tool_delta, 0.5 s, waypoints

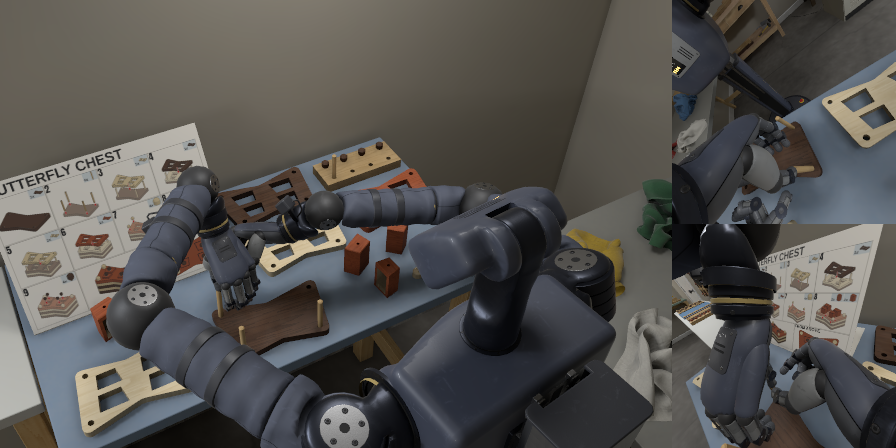R -198 1035 906, -50 62 -61, -77 0 63, 12, tips 15 28 124, 15 66 126, 6 43 74, -10 40 66, -21 39 60. L -201 1050 865, -8 99 11, -57 -14 81, 31, tips 14 -24 124, 21 -70 125, 4 -70 125, -12 -71 122, -27 -72 109. Base. Camera 1147, 1 71 71, 100 -1 0

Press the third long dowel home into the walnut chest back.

R500501500500500500500t500499500i500500500m500500500r500501499l500500500 L505498478501500500499t502500501m500500500r500500500l500500500 B500500500
